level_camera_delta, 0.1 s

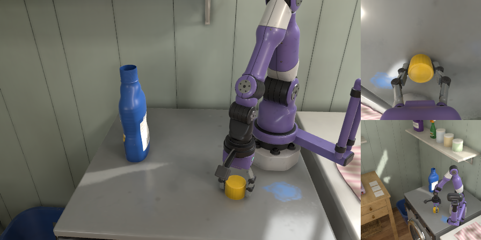R 120 514 549, 0 100 0, -89 0 46, 53. Camera 529, -1 50 86, 100 3 0

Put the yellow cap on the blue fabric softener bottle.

R500500500500500500486
